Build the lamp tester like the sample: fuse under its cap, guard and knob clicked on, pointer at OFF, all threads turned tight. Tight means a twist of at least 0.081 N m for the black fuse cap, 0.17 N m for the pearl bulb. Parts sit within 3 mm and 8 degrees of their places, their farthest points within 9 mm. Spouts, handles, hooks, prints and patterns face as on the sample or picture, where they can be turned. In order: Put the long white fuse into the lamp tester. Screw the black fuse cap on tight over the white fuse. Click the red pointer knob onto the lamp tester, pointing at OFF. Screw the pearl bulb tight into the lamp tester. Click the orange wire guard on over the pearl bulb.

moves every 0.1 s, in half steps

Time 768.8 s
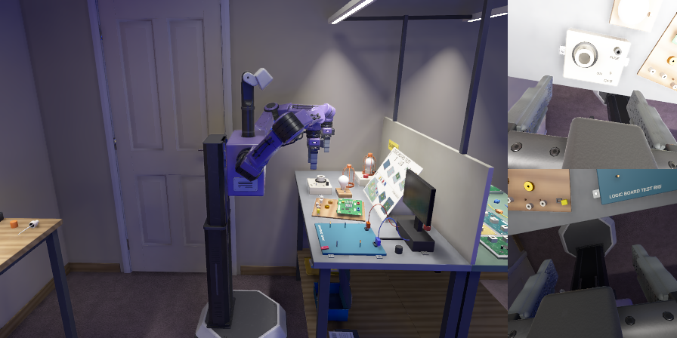C516 R566607635500600500496500400094e531549559 L602616746500600500496500400094e527565784

hold
R500494500 L500494500
R500482500e500482500 L500482500e500482500
R500462500e500464500 L500462500e500464500
R500446500e500448500 L500444500e500448500
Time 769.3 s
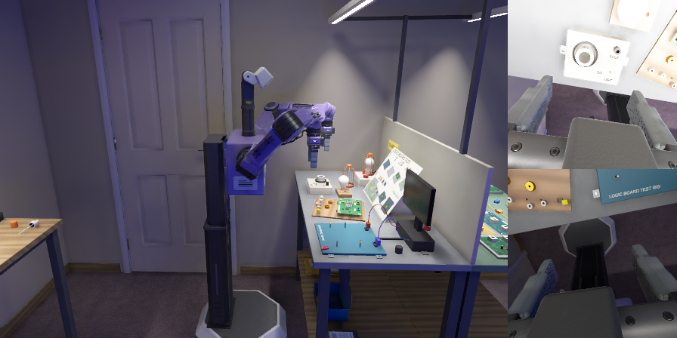C516 R566605635500600500496500400094e531547559 L602613746500600500496500400094e527563784

R499436498e498442501 L500436500e499442498
R499438498e498444501 L500438500e499442498
R500442500e498446501 L500442500e499444498
R500454500e500450500 L499454498e500450500
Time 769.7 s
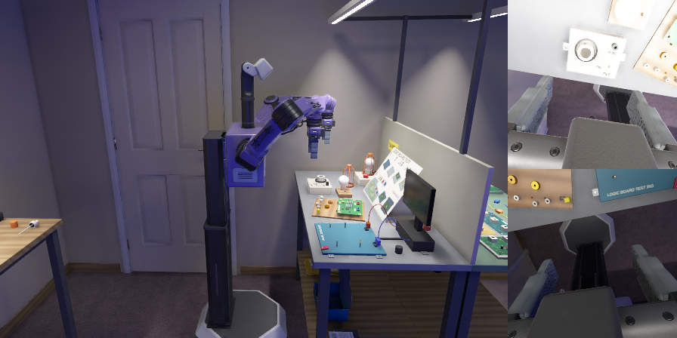C516 R566594635500600500496500400094e531537559 L602603746500600500496500400094e527553783

R500468500e504458499 L499468498e500460503
hold
R500496500
hold
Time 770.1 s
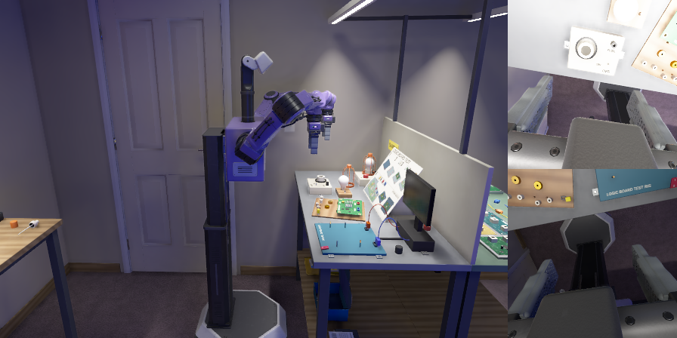C516 R566590635500600500496500400094e532532559 L602599746500600500496500400094e527548784

hold
hold
hold
B500500504
L500500500 B500500513
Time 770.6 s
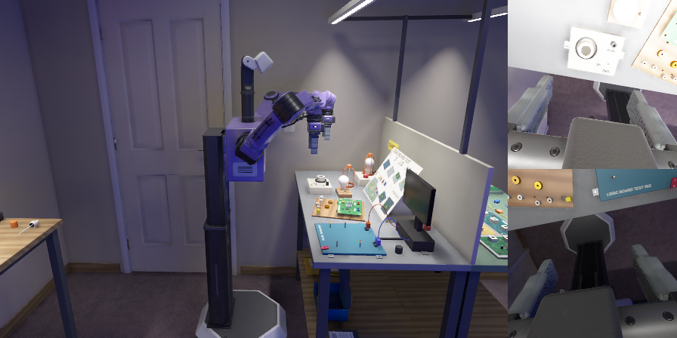C516 R566590636500600500496500400094e532532559 L602599746500600500496500400094e527548784

B500500528
R500500503 L498500504 B500500542
L498500507 B500500555
B500500565
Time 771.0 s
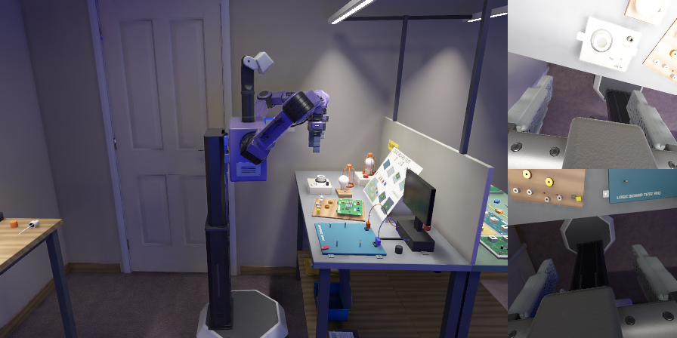C516 R569590645500600500507500400094e542532565 L592599758500600500507500400094e514548788

B500500572
L498500501 B500500577
R500500500 B500500579
B500500579
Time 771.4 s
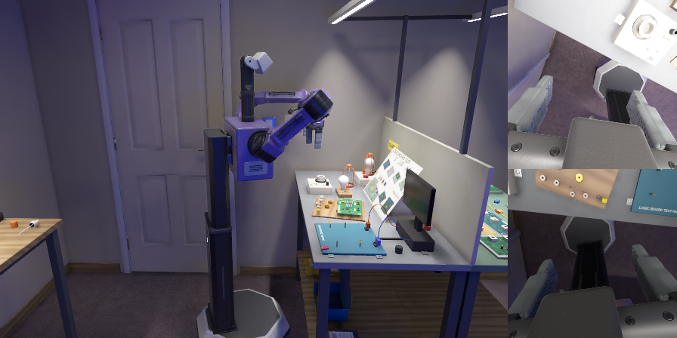C516 R571590662500600500525500403094e562532581 L572599778500600500525500403094e486548792

B500500575
B500500570
B500500561
L500498497 B500500551
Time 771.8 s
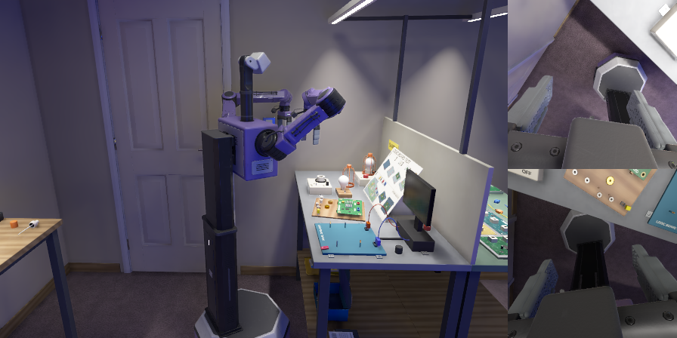C516 R568590683500600500547500412094e577532599 L543599796500600500547500412094e460548791

B500500538
B500500525
L503500498
R502500496 L505500496
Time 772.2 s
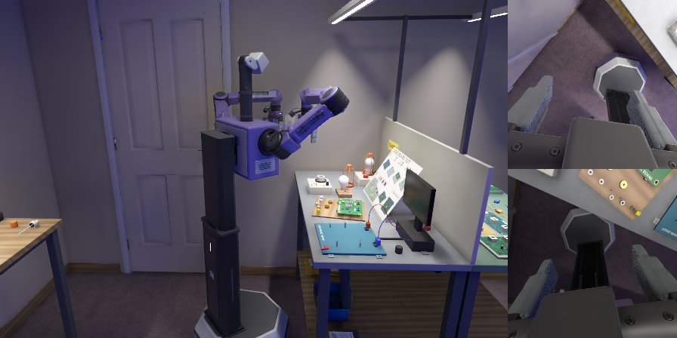C516 R566590689500600500554500416094e582532607 L533599800500600500554500416094e450548788

hold
hold
hold
hold
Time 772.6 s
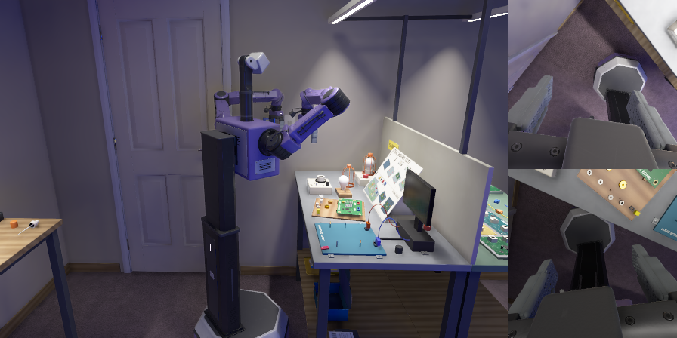C516 R567590689500600500553500415094e582532606 L534599800500600500553500415094e450548789

hold
hold
hold
R507508502500508500460
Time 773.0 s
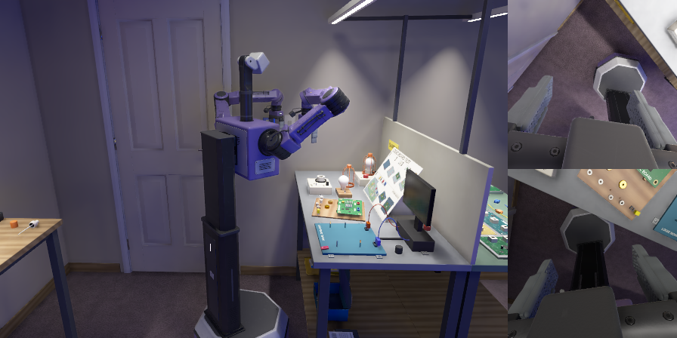C516 R567590689500600500553500415094e582532606 L534599800500600500553500415094e450548789

R515516506500518500460
R531534515500538500460
R548550521500558500462
R566568528500578500500
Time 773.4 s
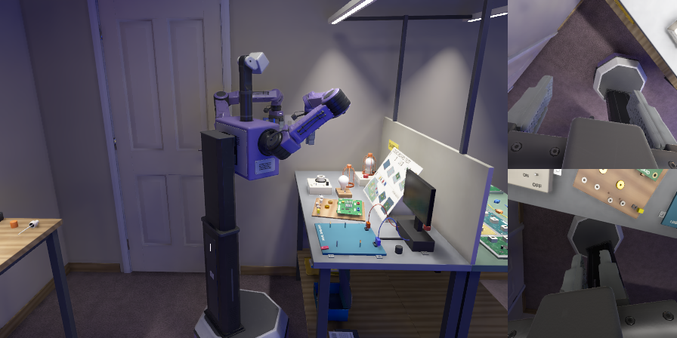C516 R572596691500600500531500405020e583533608 L533599800500600500553500415094e450548789

R577580533500590500500
R582588536500598500500
R583590538502602499500
R583590538502604499500
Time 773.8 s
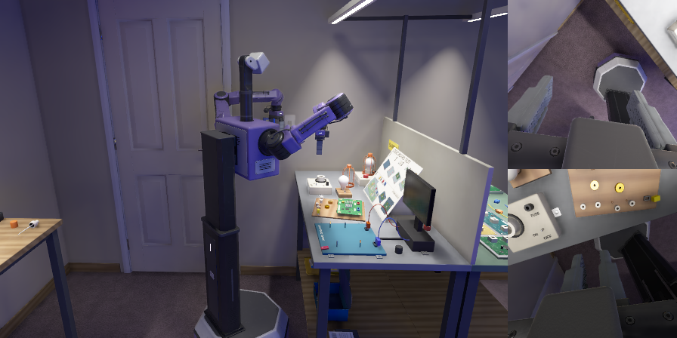C516 R586611698499600500475499403020e588538615 L534599800500600500553500415094e450548789

R585590537500604497500
R585590537500602497500
R586592538500602497500
R584590540502602499500
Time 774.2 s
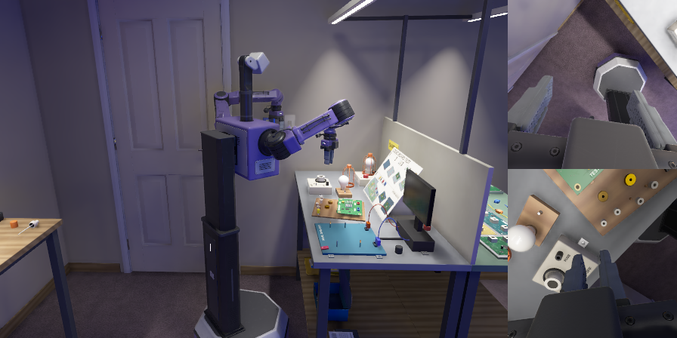C516 R600627704500600499424499435020e593545623 L534599800500600500553500415094e450548789

R586592538502604499500
R585590537502602499500
R582590536502600499500
R579590536502596496500
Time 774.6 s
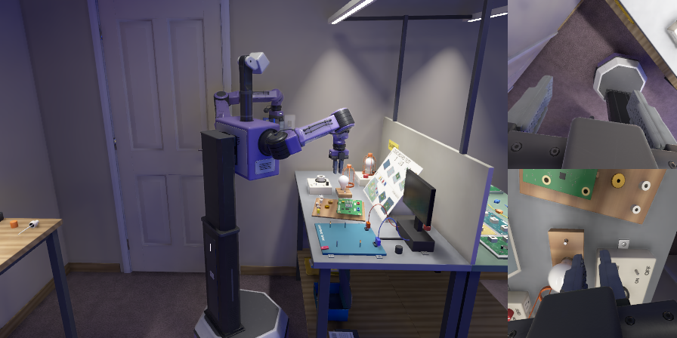C516 R613640709499600499402499482020e596555633 L534599800500600500553500415094e450548789

R575588534502590496500
R564586529500578497500
R554580525502564499500
R533566518502542499500
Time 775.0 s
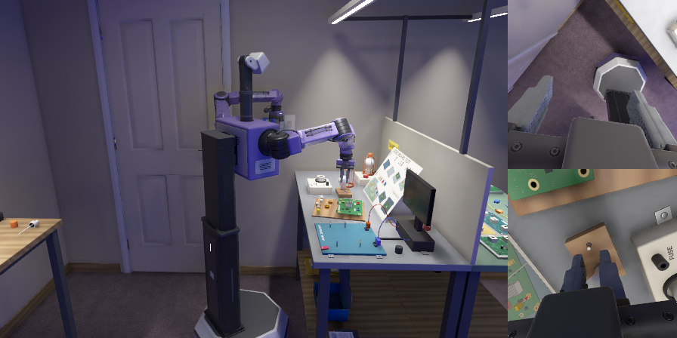C516 R625657715499600499406500534020e597567643 L534599800500600500553500415094e450548789

R516548508
R505528504
hold
R500502500
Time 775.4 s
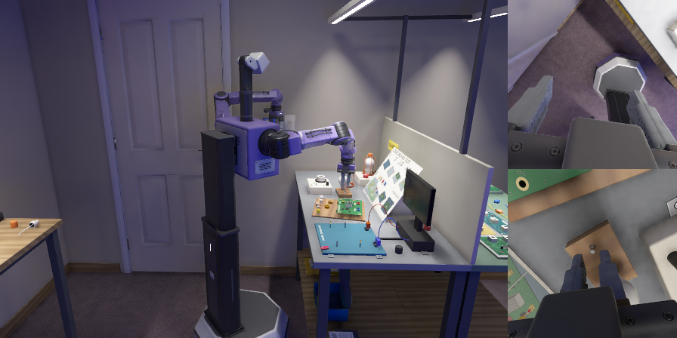C516 R626662716500600500408500539020e596572646 L534599800500600500553500415094e450548789

hold
hold
R500508500
R500518500
R500530500
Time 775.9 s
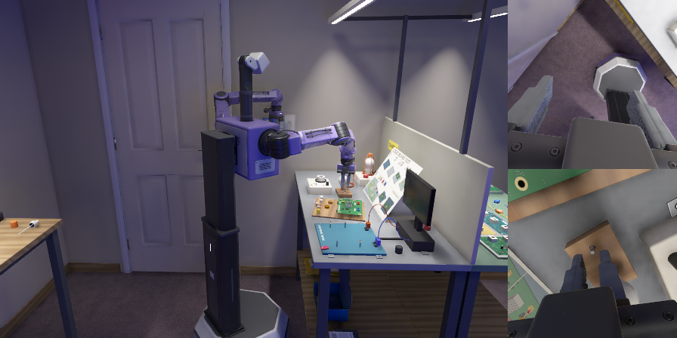C516 R626662716500600500408500539020e596573646 L534599800500600500553500415094e450548789

R500536500
R500536500
R500528500
R500518500
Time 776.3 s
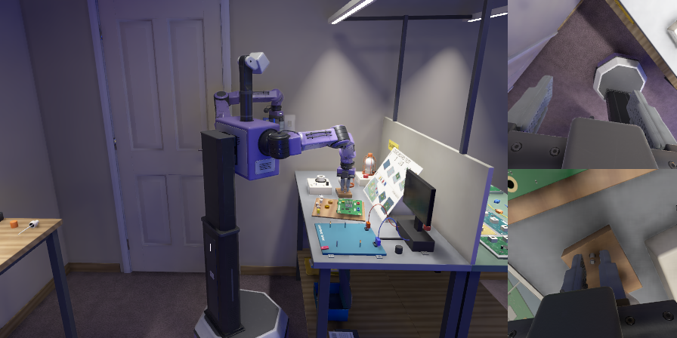C516 R626669716500600500408500539020e596577647 L534599800500600500553500415094e450548789

hold
hold
hold
R499500498500500500487
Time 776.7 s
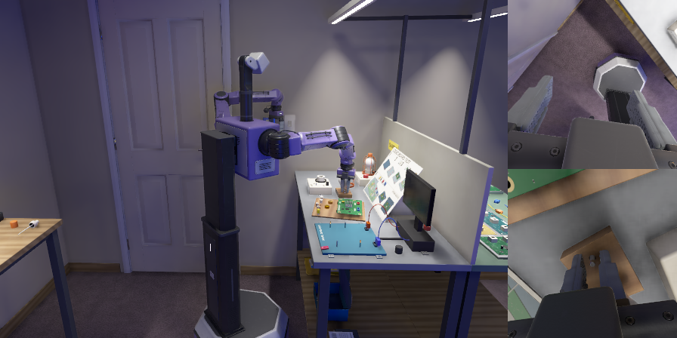C516 R626670716500600500408500539020e596577647 L534599800500600500553500415094e450548789

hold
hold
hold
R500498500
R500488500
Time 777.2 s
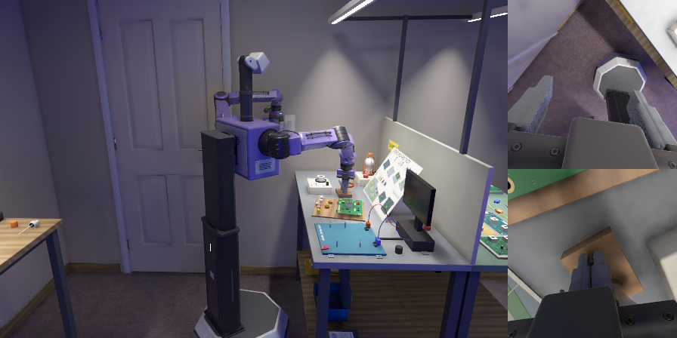C516 R626670716500600500408500539006e596577647 L534599800500600500553500415094e450548789

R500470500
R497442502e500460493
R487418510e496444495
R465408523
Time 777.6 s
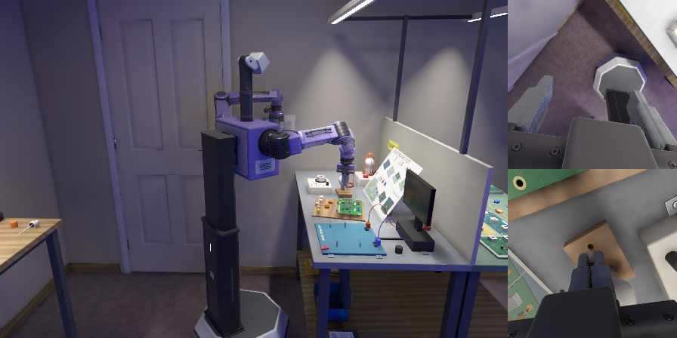C516 R625660717500600500408500539006e596572646 L534599800500600500553500415094e450548789

R441412539
R419428555
R408448564
R414474562
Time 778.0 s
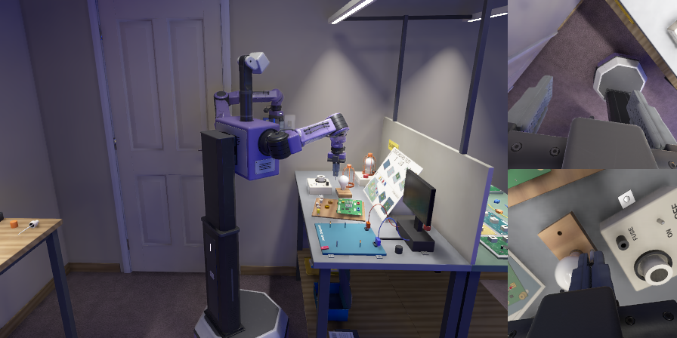C516 R612648726500600500408500539006e593563649 L533599800500600500553500415094e450548789

R430496550
R455516531
R478524514
R492522503
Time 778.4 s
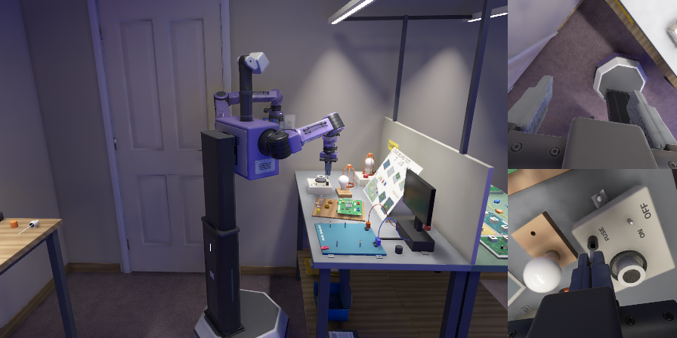C516 R604650731500600500408500539006e591563654 L533599800500600500553500415094e450548789

hold
hold
hold
hold
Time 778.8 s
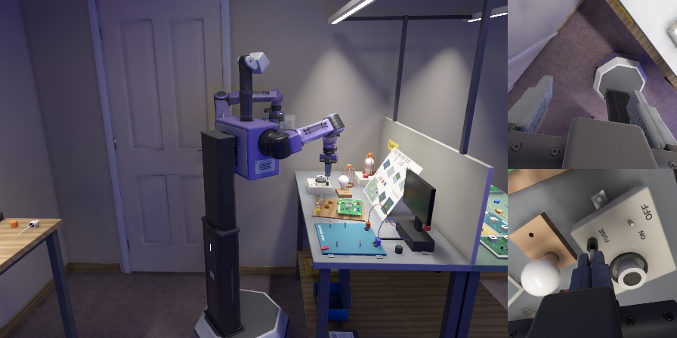C516 R604651731500600500408500539006e591564654 L533599800500600500553500415094e450548789

R501504502
R501510502
R500514503
R500516500
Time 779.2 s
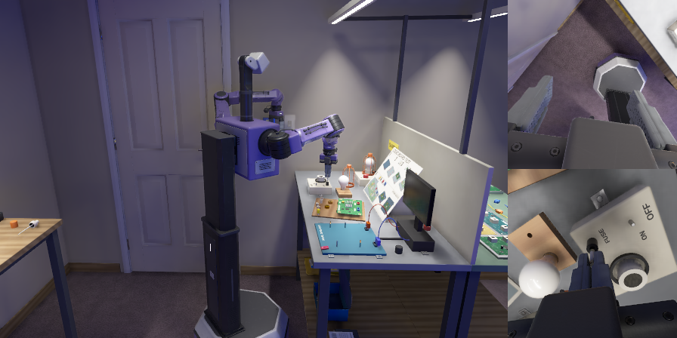C516 R604652731500600500408500539006e591565655 L534599800500600500553500415094e450548789

R500516500
R499516498
R500518500
R500520500
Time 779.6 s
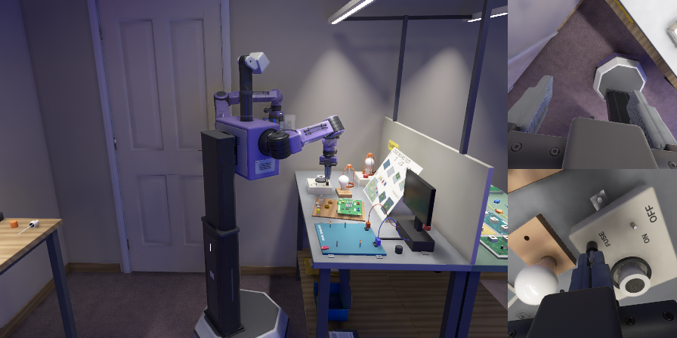C516 R604655731500600500408500539006e591567655 L534599800500600500553500415094e450548789

R500522500
R500520500
R499514498
hold
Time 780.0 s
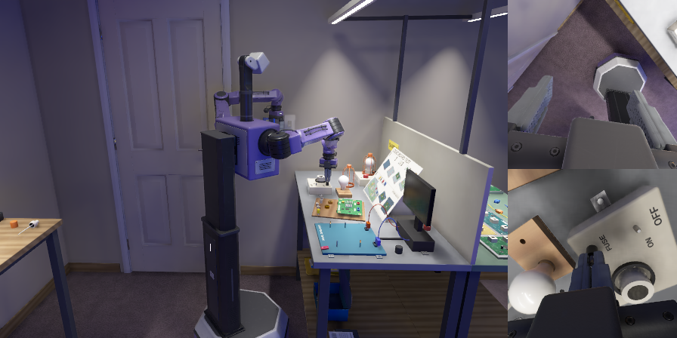C516 R604659731500600500408500539006e591569656 L534599800500600500553500415094e450548789

hold
hold
R500500500500500500535
hold
hold
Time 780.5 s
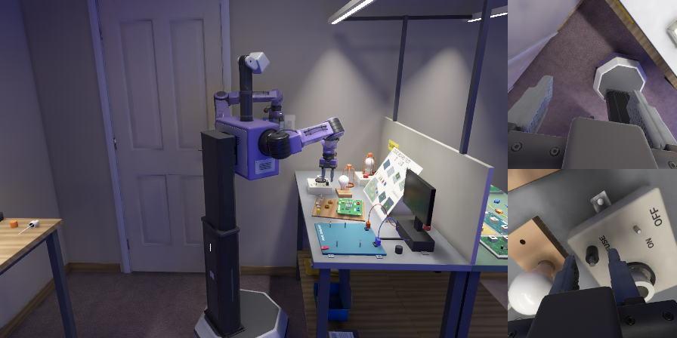C516 R604659731500600500408500539041e591569656 L534599800500600500553500415094e450548789

hold
R500496500
R500486500
R500470500
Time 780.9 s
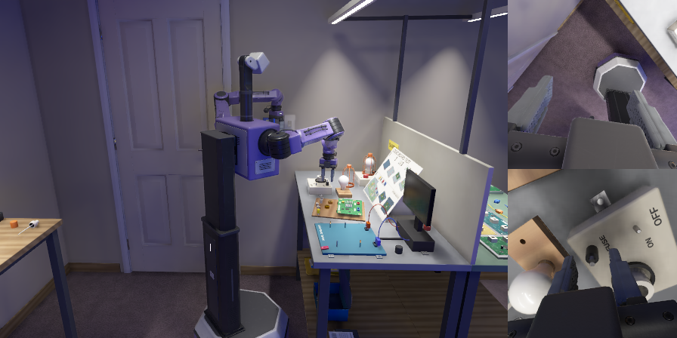C516 R604658731500600500408500539041e591569656 L534599800500600500553500415094e450548789

R502442496
R502414489
R505394474
R510388453
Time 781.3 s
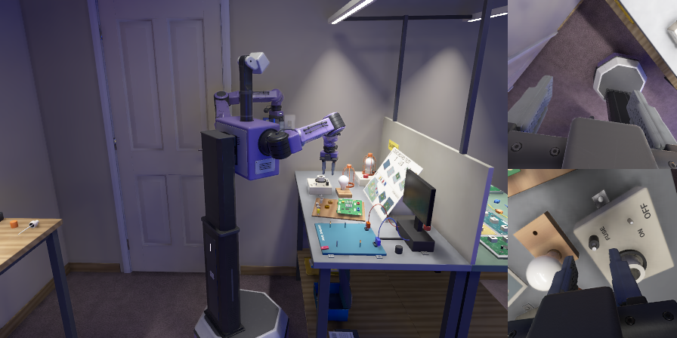C516 R605646730500600500408500539041e591561652 L534599800500600500553500415094e450548789

R517402425500498500500
R520420403501496502500e510436400
R526448384501494502500
R527470373498494501500
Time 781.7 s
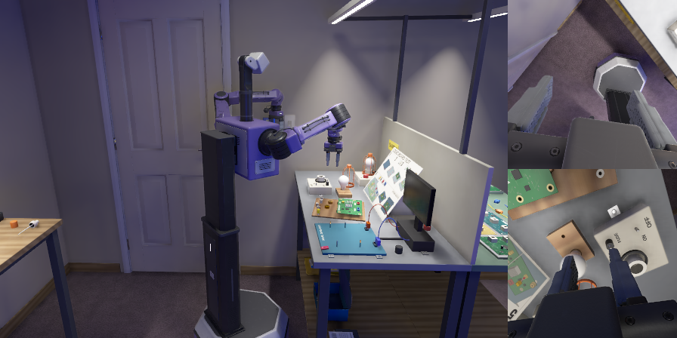C516 R608631716500600501407500537041e593550636 L533599800500600500553500415094e450548789

R529488369498494501500
R530498366
R530502366498494501500
R530502366
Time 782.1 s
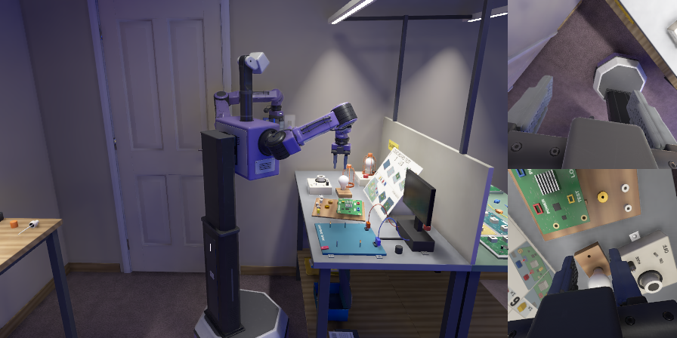C516 R613629696500600501406500534041e594548615 L534599800500600500553500415094e450548789

R530502366498494501500
R530502366498494501500
R530502366498494501500
R530502366497494500500
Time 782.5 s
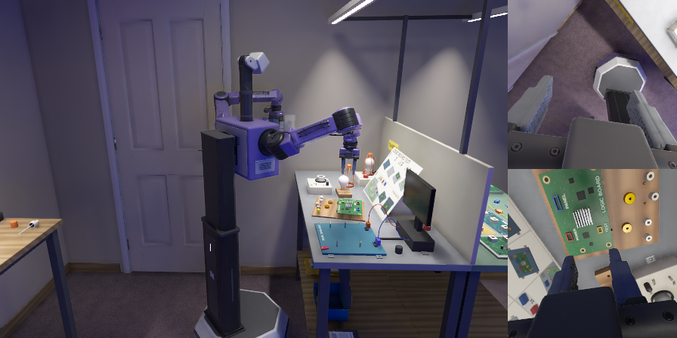C516 R618629671500600501405500531041e590550595 L534599800500600500553500415094e450548789

R530504366497494500500
R530504366497494500500
R529504364498494501500
R527502365498494501500e447580405
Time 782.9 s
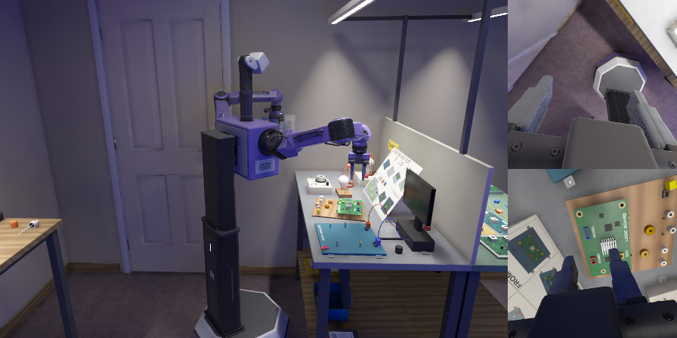C516 R623629651500600501404500528041e582558576 L534599800500600500553500415094e450548789

R528502367498494501500e447618412
R528504370497494500500e450654430
R528506370497494500500e448654447
R529506369
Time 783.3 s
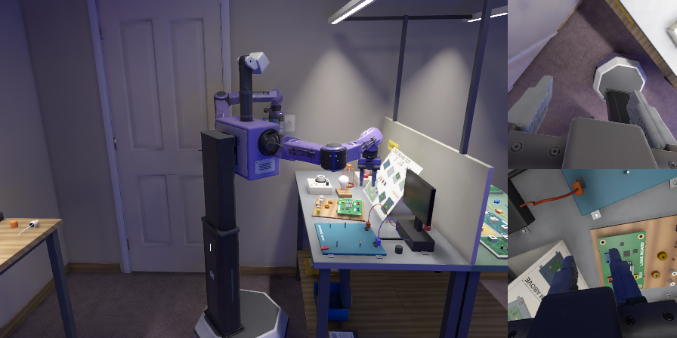C516 R629629626501600502403500523041e573581563 L534599800500600500553500415094e450548789

R527506363497496502500
R529502361497496502500
R527502363497494502500
R529504364496494501500
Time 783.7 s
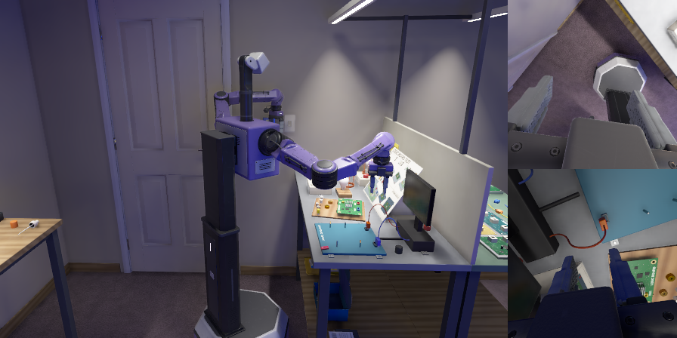C516 R634630604500600502402500521041e565594559 L533599800500600500553500415094e450548789

R529506364
R530510366497496500500
R529522371497494500500
R526540381
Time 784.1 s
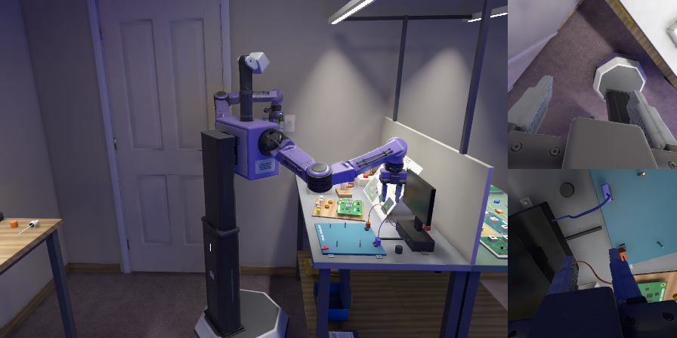C516 R639631581500600501402500518041e561595557 L534599800500600500553500415094e450548789

R522564396497496500500
R518584414
R514602435498498501500
R508610454e496532508
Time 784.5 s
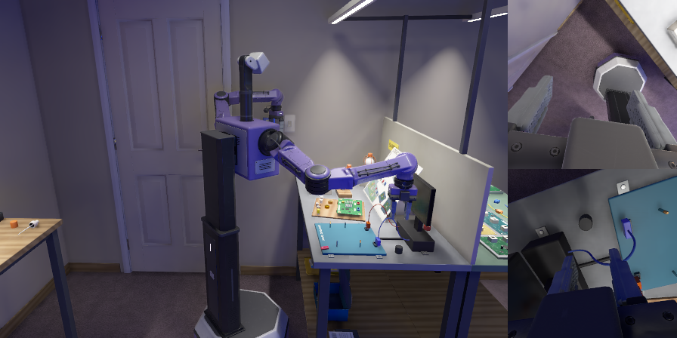C516 R642641567500600501401500516041e559598557 L534599800500600500553500415094e450548789

R506610471497498500500e498536511
R502604483
R501584492
R500560497
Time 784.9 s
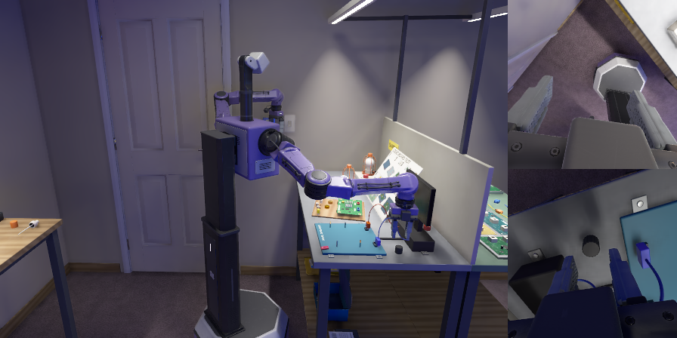C516 R643661562500600500401500515041e559603559 L534599800500600500553500415094e450548789

R499532498
R499514498
hold
hold
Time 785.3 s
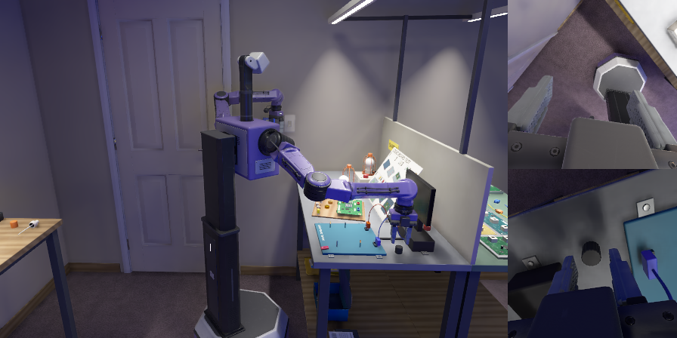C516 R643665562500600500401500515041e559604559 L534599800500600500553500415094e450548789

R500500500
R501502502
R504510502
R504520502
R504532502
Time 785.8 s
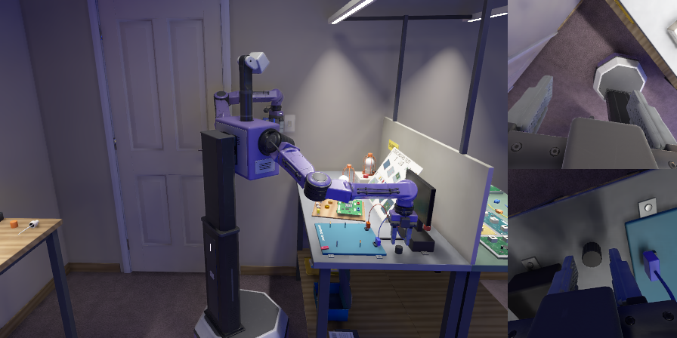C516 R643667562500600500401500515041e560605560 L533599800500600500553500415094e450548789

R504538502
R503538500e505504504
R501532502e506498501
R500520500
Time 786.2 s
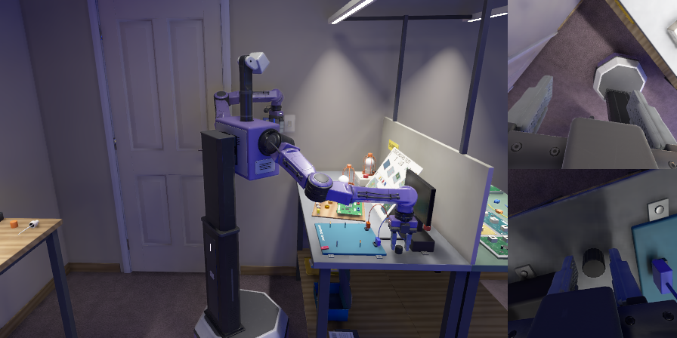C516 R644673563500600500401500515041e561606560 L534599800500600500553500415094e450548789

hold
hold
hold
R500500500500500500482
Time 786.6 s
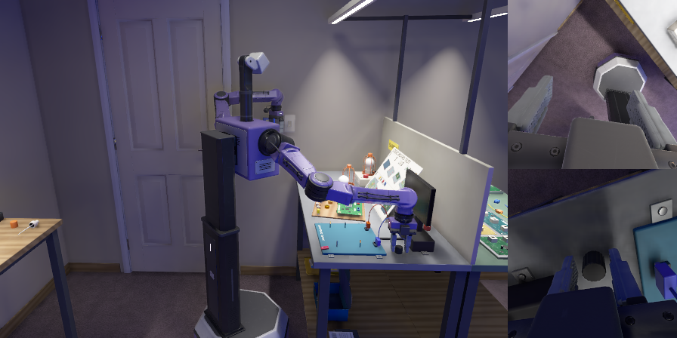C516 R644674563500600500401500515041e561605560 L534599800500600500553500415094e450548789

hold
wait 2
R500498500
R500486500
R498470501
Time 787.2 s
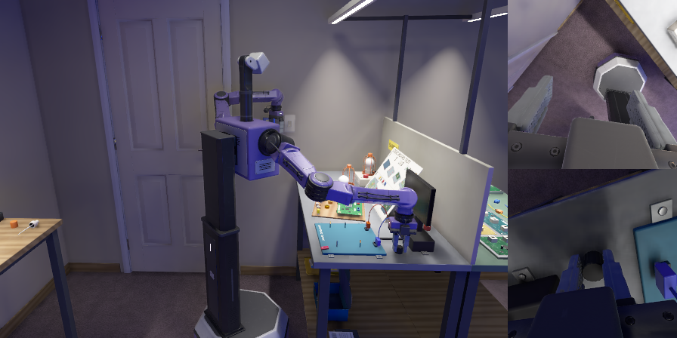C516 R644674563500600500401500515027e561605560 L534599800500600500553500415094e450548789

R498440501
R498414504500498500500
R499390508500496500500
R497376512500494500500
